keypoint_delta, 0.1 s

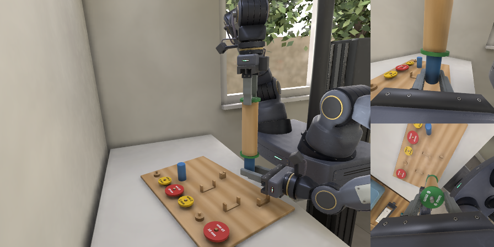R 179 111 623, 0 100 1, 49 -1 87, 55. L 176 338 626, -68 0 73, 73 0 68, 31. Base. Camera 438, -2 27 96, 100 7 0

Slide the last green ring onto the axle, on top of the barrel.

R500501500492499483508499513 L500500500478499479523499521 B500500500
